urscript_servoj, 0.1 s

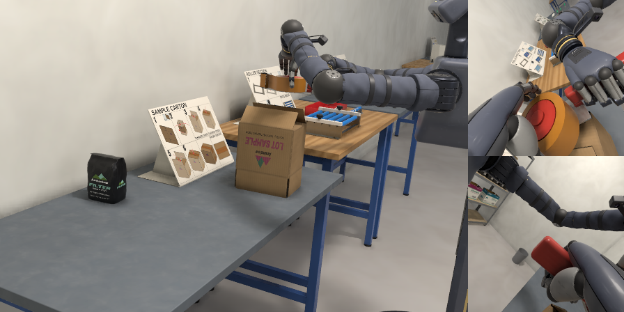R joints 77 33 -70 99 132 -56 -57, 441 49 1123, -13 50 -86, -28 81 51, 0, tips 18 59 107, 20 40 77, 6 33 75, -8 28 72, -17 29 78. L joints 89 38 -64 89 -75 73 160, 565 80 1185, 4 -14 -99, -30 94 -14, 96, tips 15 27 114, 21 -120 115, 4 -121 116, -12 -121 113, -28 -116 93. Torso joints 724. Base. Camera -53 1945 1446, 39 -88 -27, -91 -42 7
servoj([1.3467, 0.5725, -1.2274, 1.7255, 2.2983, -0.9835, -0.9882]) # right
rq_move(255) # right
set_thumb([0.018, 0.059, 0.107]) # right
set_index([0.020, 0.040, 0.077]) # right
set_middle([0.006, 0.033, 0.075]) # right
set_ring([-0.008, 0.028, 0.072]) # right
set_little([-0.017, 0.029, 0.078]) # right
servoj([1.5587, 0.6567, -1.1127, 1.5462, -1.3156, 1.2784, 2.7857]) # left
rq_move(0) # left
set_thumb([0.015, 0.027, 0.114]) # left
set_index([0.021, -0.120, 0.115]) # left
set_middle([0.004, -0.121, 0.116]) # left
set_ring([-0.012, -0.121, 0.113]) # left
set_little([-0.028, -0.116, 0.093]) # left
set_torso([0.724])
set_base([0.000, 0.000, 0.0000])

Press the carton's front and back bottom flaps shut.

servoj([1.3500, 0.5773, -1.2262, 1.7390, 2.2915, -0.9761, -0.9892]) # right
set_thumb([0.022, 0.075, 0.095]) # right
set_index([0.019, 0.037, 0.069]) # right
set_middle([0.006, 0.033, 0.068]) # right
set_ring([-0.009, 0.028, 0.067]) # right
set_little([-0.015, 0.029, 0.077]) # right
servoj([1.5600, 0.6602, -1.1116, 1.5537, -1.3146, 1.2789, 2.7900]) # left
set_index([0.021, -0.121, 0.115]) # left
set_ring([-0.013, -0.121, 0.113]) # left
set_little([-0.029, -0.118, 0.092]) # left
set_base([0.000, 0.000, -0.0010])
